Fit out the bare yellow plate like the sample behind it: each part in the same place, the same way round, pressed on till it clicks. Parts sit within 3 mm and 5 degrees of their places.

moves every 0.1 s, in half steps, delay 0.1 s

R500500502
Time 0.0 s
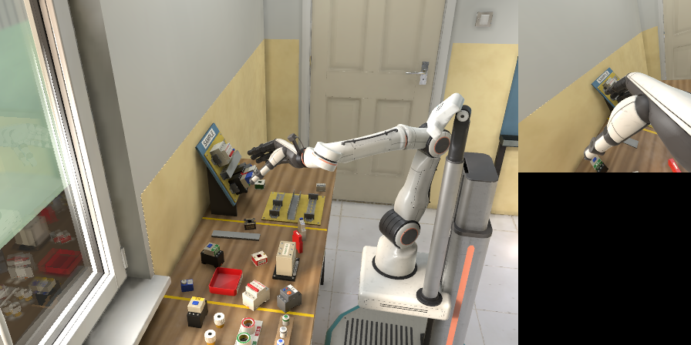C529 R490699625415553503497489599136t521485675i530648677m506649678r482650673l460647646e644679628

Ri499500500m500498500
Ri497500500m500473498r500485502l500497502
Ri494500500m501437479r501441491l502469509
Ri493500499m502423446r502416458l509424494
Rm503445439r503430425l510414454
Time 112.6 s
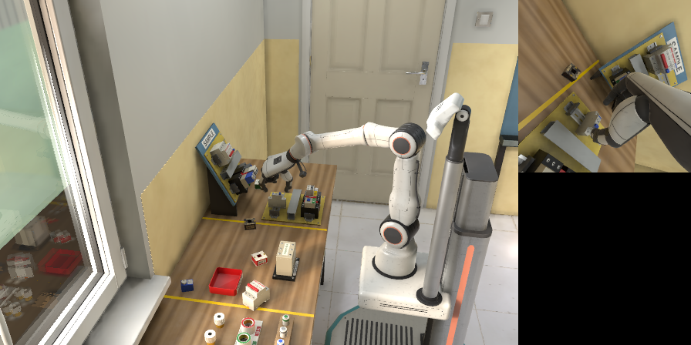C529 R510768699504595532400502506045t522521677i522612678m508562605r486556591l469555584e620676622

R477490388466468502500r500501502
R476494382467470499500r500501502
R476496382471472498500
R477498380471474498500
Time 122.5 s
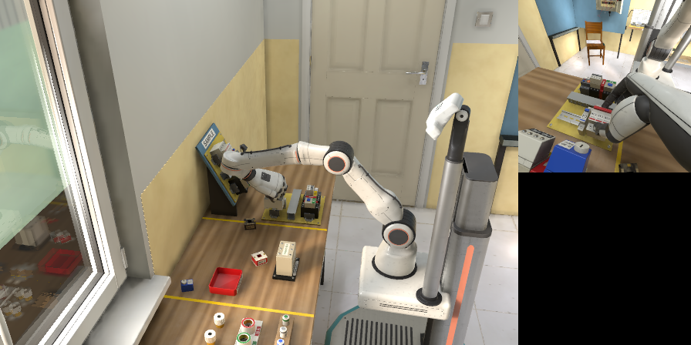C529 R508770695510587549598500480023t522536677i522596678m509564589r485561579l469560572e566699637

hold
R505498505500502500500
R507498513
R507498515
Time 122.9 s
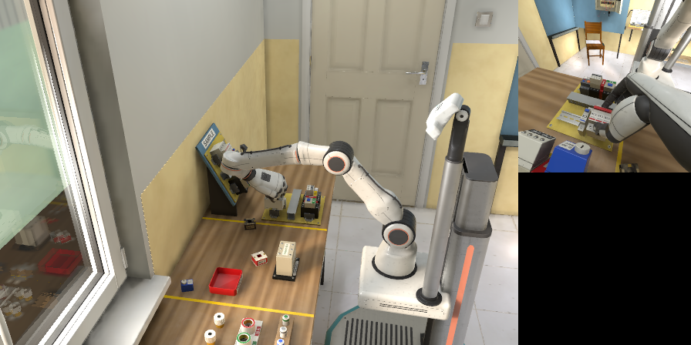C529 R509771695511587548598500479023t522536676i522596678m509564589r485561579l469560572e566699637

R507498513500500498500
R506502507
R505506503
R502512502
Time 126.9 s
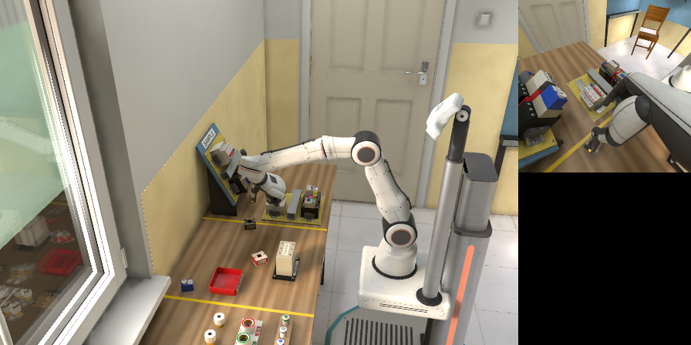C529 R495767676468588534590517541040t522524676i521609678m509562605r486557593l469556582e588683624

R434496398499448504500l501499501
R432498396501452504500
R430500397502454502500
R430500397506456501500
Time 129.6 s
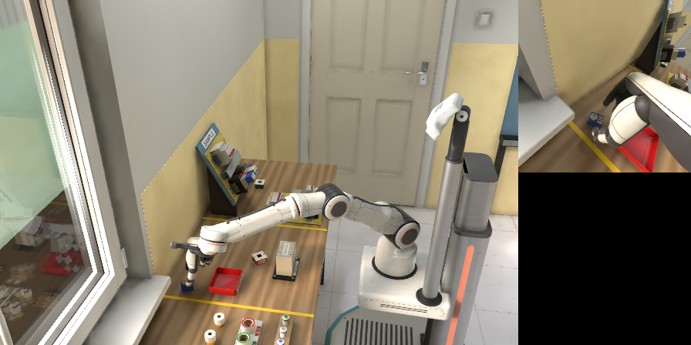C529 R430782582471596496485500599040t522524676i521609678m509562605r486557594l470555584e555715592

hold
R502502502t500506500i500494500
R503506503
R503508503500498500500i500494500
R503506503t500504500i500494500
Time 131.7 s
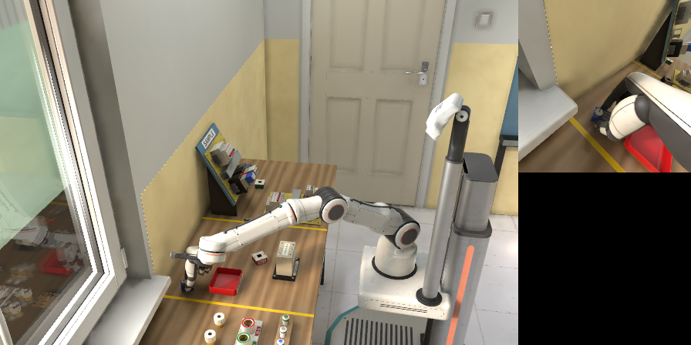C529 R428792583471596496484500599011t522543676i523587678m509562599r486557589l470556579e553719592

R502492502m500500496r500501496l500501497
R502484502m500500496r500501496l500501497
R505460505498496500500
R513426511497490503500m500500496r499501496l500501497
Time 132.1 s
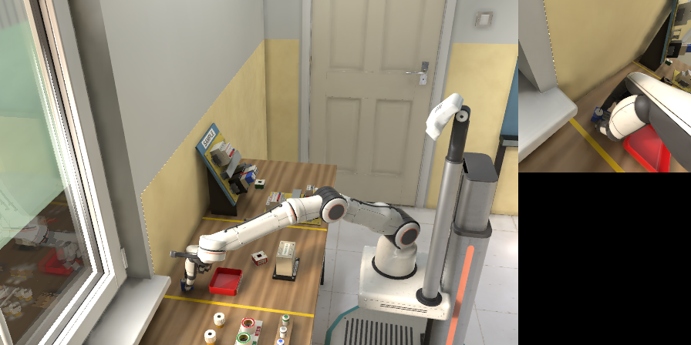C529 R428790583471596495484500599010t521543676i523587678m509562594r486558584l470558575e553718592

R524412523495484507500
R534426533494480508500m500501497r499502498l500501498
R540444540492476508500
R547454547490476508500t505541484m500502499r500502499l500501499
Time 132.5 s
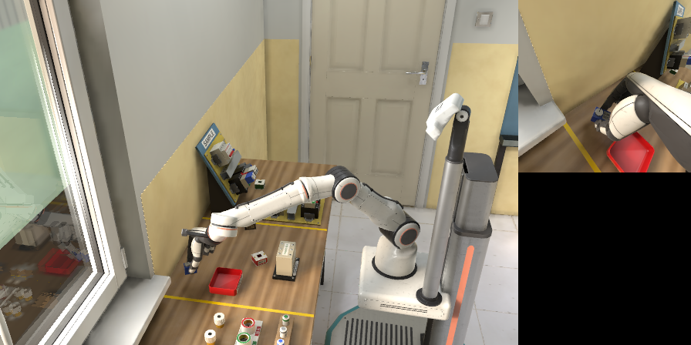C529 R433774587467594487471503596011t521543676i523587678m509563590r486559581l469559573e563703598

R557462555490476508500
R565468561490474508500
R576470573489472507500
R585474586489470505500
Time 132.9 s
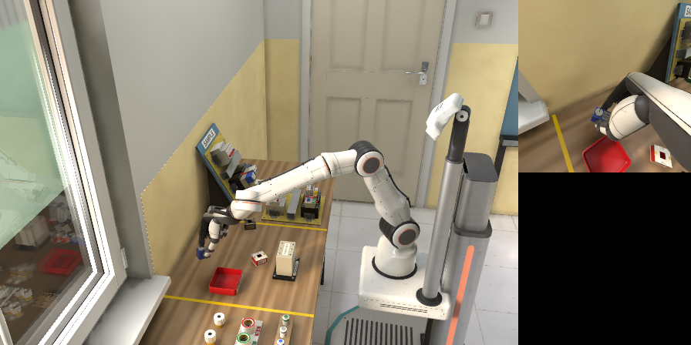C529 R446767599465590473452507587012t521543676i523587678m510564589r486560580l469560572e584686610

R588478589492472502500
R587484585494474499500
R581488578496476499500
R577490577498478498500
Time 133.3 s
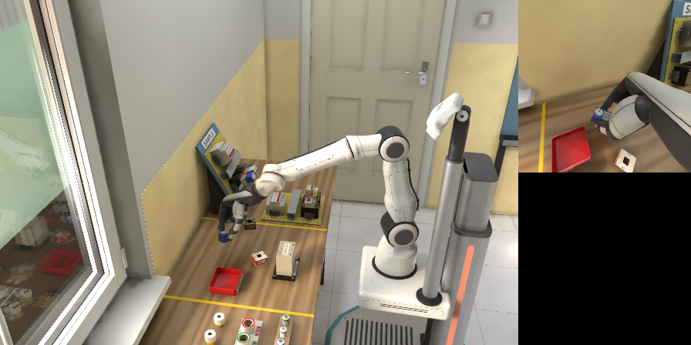C529 R465763617470587461435511575012t521543676i523587678m510564589r486560580l469560572e607677620

R576490573501478496500
R575492571503480497500
R575494571503480497500
R578496573502480498500
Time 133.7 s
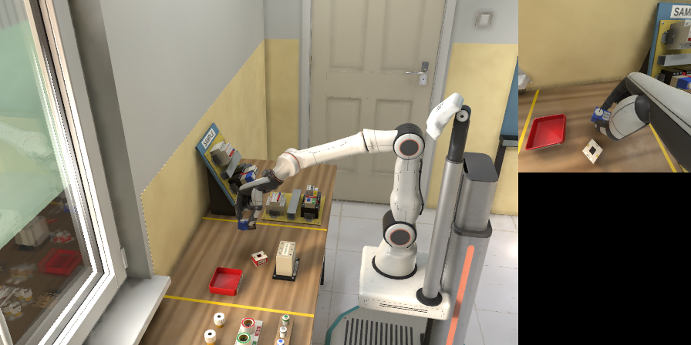C529 R482761632477587457424511564012t521543676i523587678m510564589r486560580l469560572e621676621

R578496575503480497500
R581496578504480499500
R585498579504480499500
R588500581506480499500
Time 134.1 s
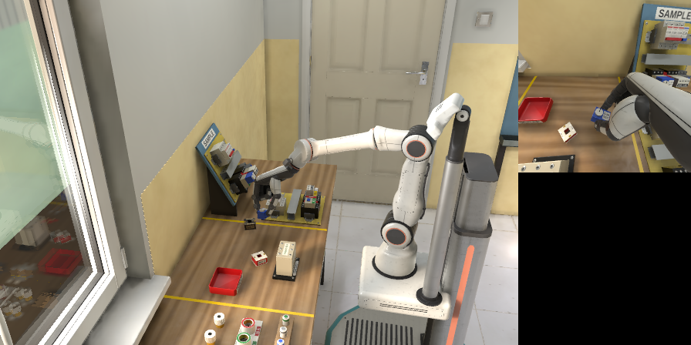C529 R500760649483588456415510552012t521543676i523587678m510564589r486560580l469560572e629676617

R588500583508480498500
R588500583510480500500
R590502582510478500500
R590504582512478499500
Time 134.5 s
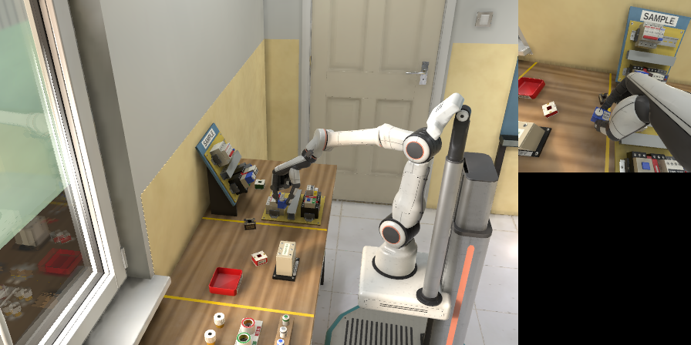C529 R519760667487591460409505540012t521543676i523587678m510564589r486560580l469560572e630676613

R590506582512480499500
R590508582514480497500
R577514571514482497500
R559518552512484497500
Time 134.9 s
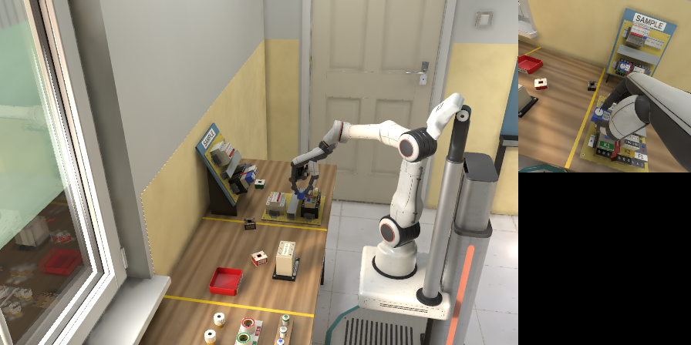C529 R539762686490594468404499527012t521543676i523587678m510564589r486560580l469560572e626676614

R536518533507490496500
R513516513
R502512502501498496500
hold
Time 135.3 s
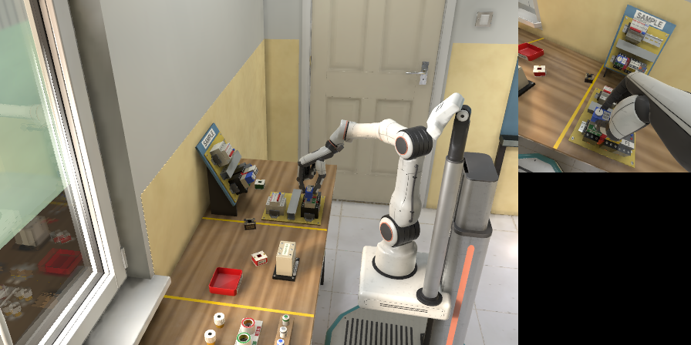C529 R545766692492595471402499522012t521543676i523587678m510564589r486560580l469560572e624676618

hold
hold
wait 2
R500500498
hold
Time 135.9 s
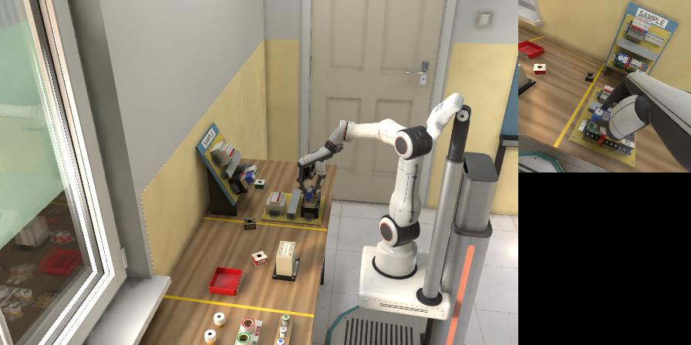C529 R545766692494596472402500521012t521543676i523587678m510564589r486560580l469560572e624676618

R500500498
hold
Rt506541484r499501499
hold
R498500502498500500500
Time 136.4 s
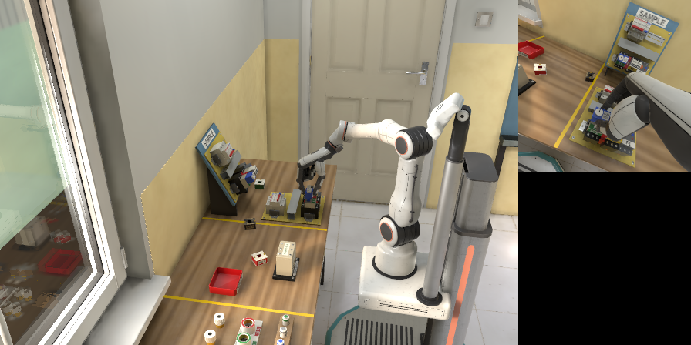C529 R545766691494596471402500521012t522543676i523587678m510564589r485560580l469560572e624676618

R497504505496500499500
R497508505
R498510502498500498500
R500512500
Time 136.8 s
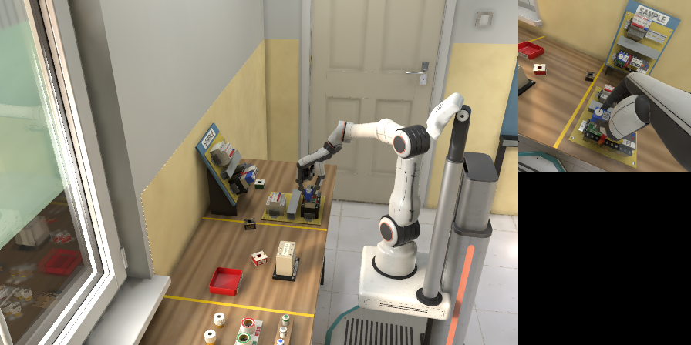C529 R545767692494595469402501521012t522543676i523587678m510564589r485561579l469560572e623676620

R500512500
R500512500
R500512500
R502514498
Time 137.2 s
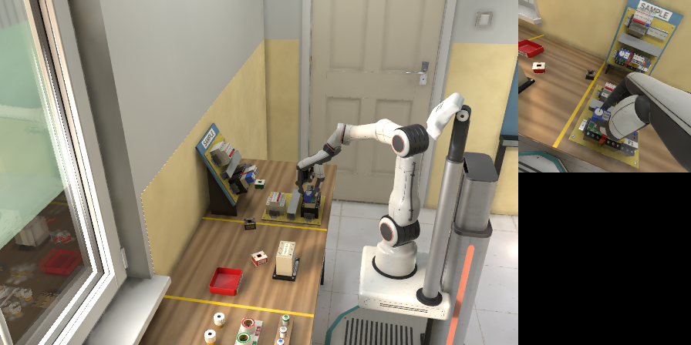C529 R545770692495595469402501521012t522543676i523587678m510564589r485561579l469560572e622676622

R499518496
R499524496500498500500
R499532494t504541484
R499536494
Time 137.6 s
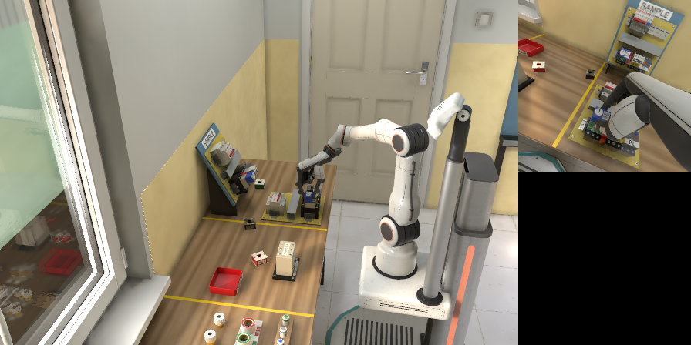C529 R545772692494595469402501521012t523542676i523586677m510564589r485561579l469560572e622676622

hold
R501524494
R501512496
R502502498500502500500
R500496498
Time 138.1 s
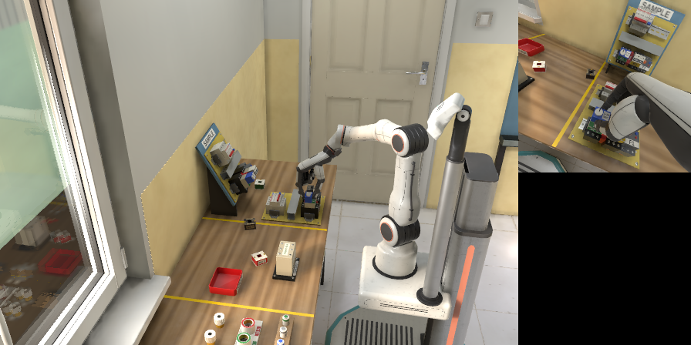C529 R545772692495595469402501520012t523542676i523586677m510564589r485561579l469560572e622676622

R500494498
hold
hold
R500504498
R499514496
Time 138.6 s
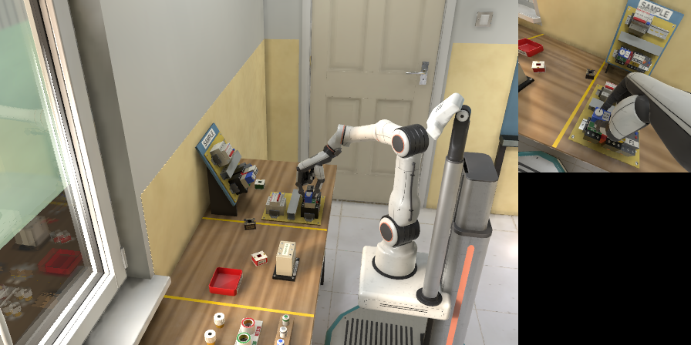C529 R545771692494595469402501521012t522542676i522586677m510564589r485561579l469560572e622676622

R499522496500498500500
R499526494
R499518496
R502510498
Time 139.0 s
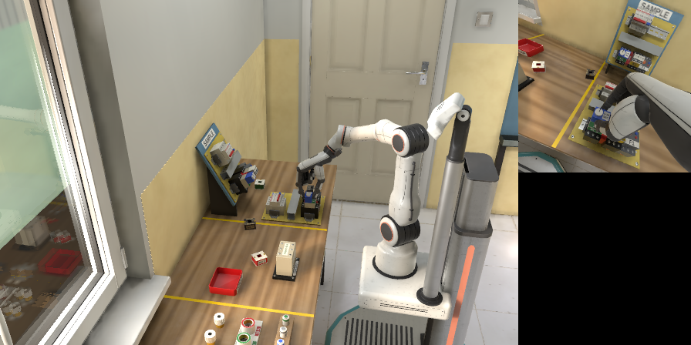C529 R545772692494595469402500521012t522542676i523586677m510564589r485561579l469560572e622676622

R502504498
R500500498500502500500
hold
hold
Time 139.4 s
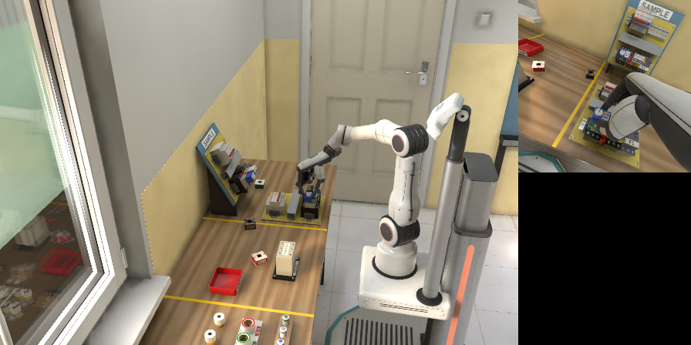C529 R545772692494595469402501521012t522542676i523586677m510564589r485561579l469560572e622676622

Rt503532489i505470488
R500500498t501511497i502490497
Rt500499500i500501500
Rt500499500i500501500
Rt500499500i499501500
Rt501499500i500502500
Rt501496500i500506500m500499502r500499502l500499502
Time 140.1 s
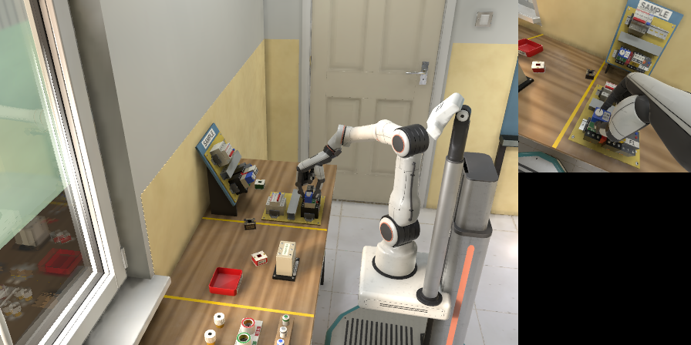C529 R545772692494595469402501522016t521539677i522588678m510564589r485561579l469560572e622676622

Rt500490500i500513500m500501505r501496505
Rt499488500i499515500m499500507r500497508l501497507
Rt499492500i499511500m499500508r500499505l502496506
Rm499499508r500500504l501498507
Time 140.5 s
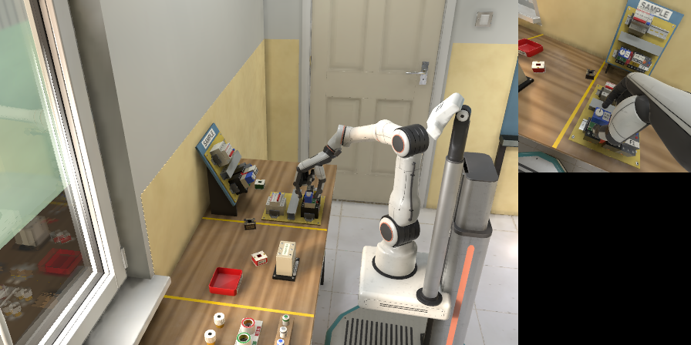C529 R545772692494595469402501522034t521528677i522603678m509564595r486557586l469557577e622676622

Rm500499507r500500503l501499505
Rm500500503r500500503l500501504
Rm500500502r500500503l501500503
Rm500499502r500500503
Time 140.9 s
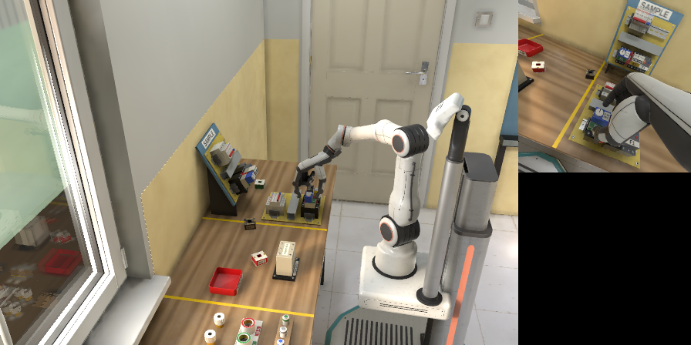C529 R545772692494595469402501522037t521527677i521606678m509563603r486557590l469556583e622676622

Rr500500503
R502498500m500499502
R502488500
R500472500r500500501
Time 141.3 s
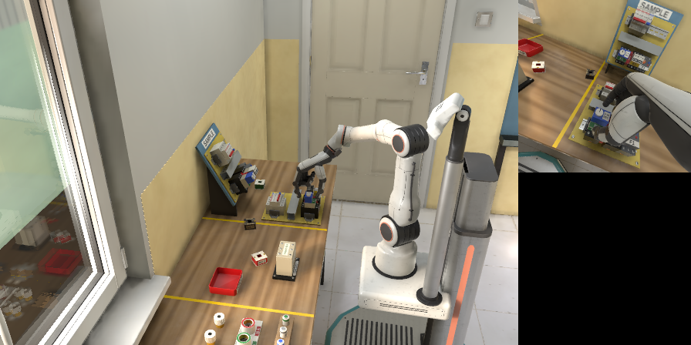C529 R545771692494595469402501522036t521527677i521606678m509561605r486557593l470555584e622676621

R500440500
R505412503505500503500
R518404514516502509500
R531412530527502512500
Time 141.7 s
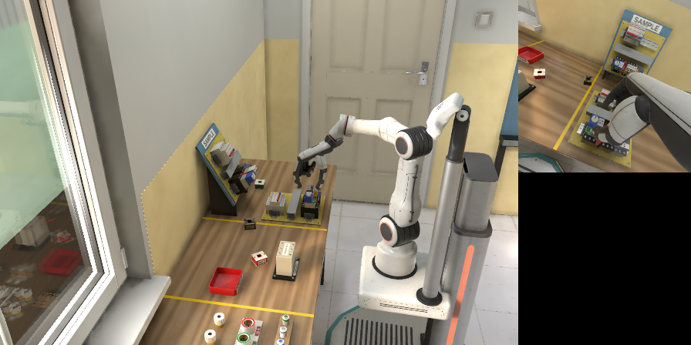C529 R545757693492596473402498522036t521527677i521606678m509561605r486557594l470555584e624676617

R546434549536504514500
R558454565540504516500
R566474575541504511500
R567488581541504507500
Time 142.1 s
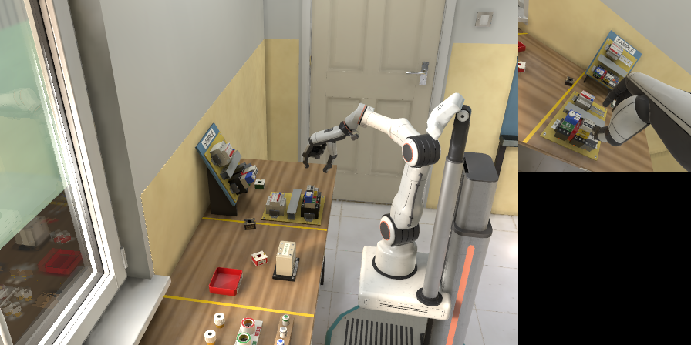C529 R556743706480598500404480522036t521527677i521606678m509561605r486557594l470555584e627677606

R568498585539504501500
R568502585538504498500
R566510584538504494500
R561518579533506493500
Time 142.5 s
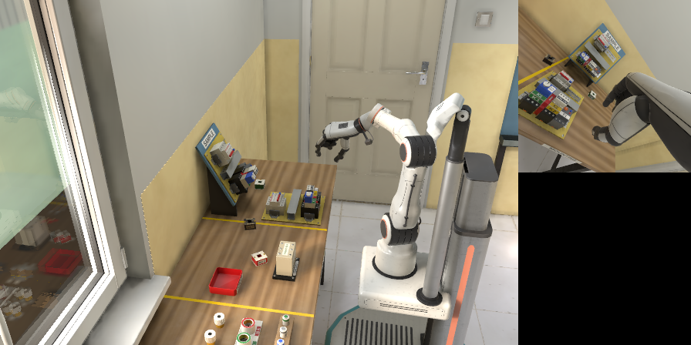C529 R570742726479593529405473517036t521527677i521606678m509561605r486557594l470555584e624677604

R541524556523504493500
R523526530513502495500
R508522510507502496500
R503514503
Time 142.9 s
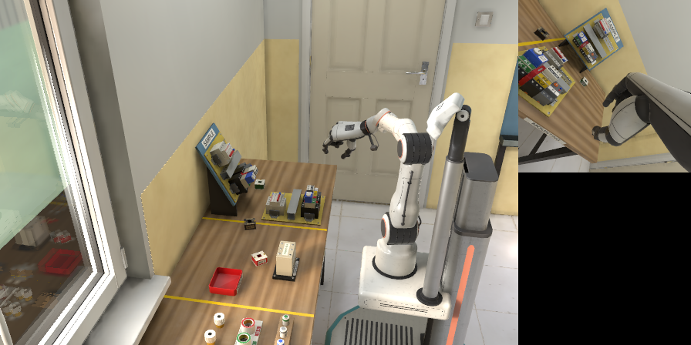C529 R578747737482589543405474515036t521527677i521606678m509561605r486557594l470555584e623677608

R498506500
hold
hold
hold
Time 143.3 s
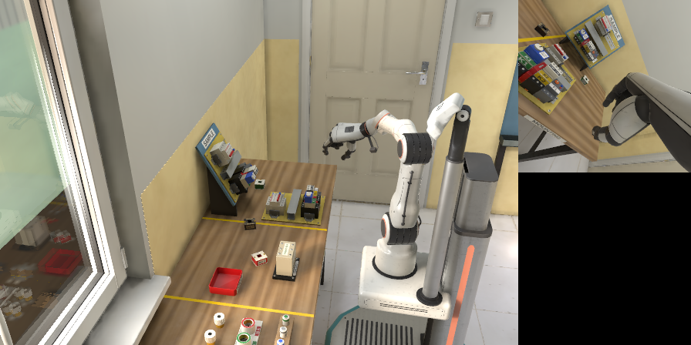C529 R578748738483588544405474516036t521527677i521606678m509561605r486557594l470555584e623677608

hold
hold
hold
hold
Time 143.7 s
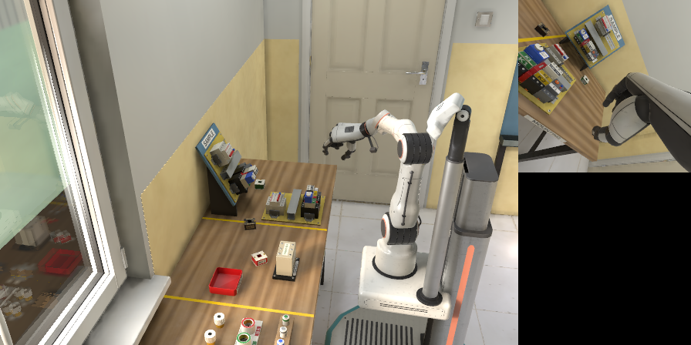C529 R578748738483588544405474516036t521527677i521606678m509561605r486557594l470555584e623677608

hold
hold
hold
hold
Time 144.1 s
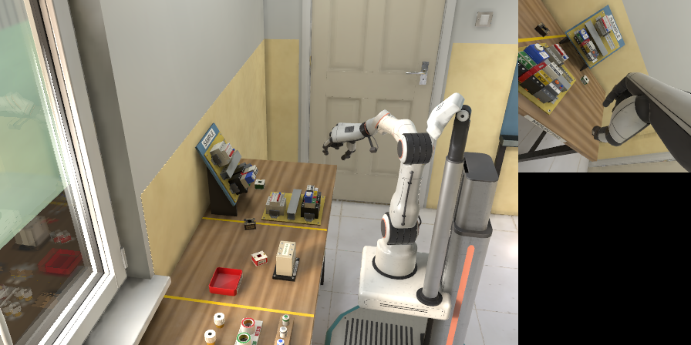C529 R578748738483588544405474516036t521527677i521606678m509561605r486557594l470555584e623677608

done
